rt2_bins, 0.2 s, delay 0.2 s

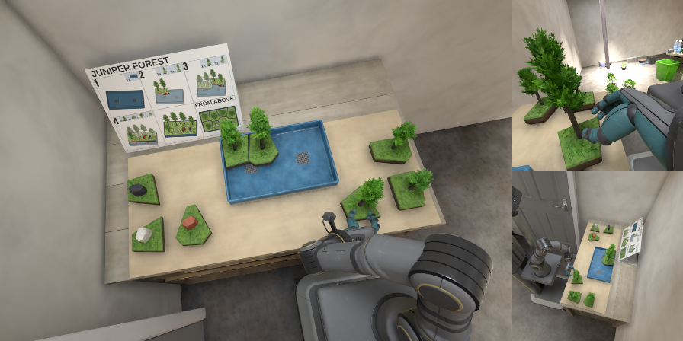R 342 28 108, 73 -33 -60, -42 -91 0, 28, tips 13 19 105, 18 60 106, 3 60 105. Base. Camera 181 282 961, 37 1 -93, -15 -99 -7

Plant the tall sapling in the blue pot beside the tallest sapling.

0 129 128 128 128 128 128 166 128 128 128 128 128 128 128 128 128 128 128 128
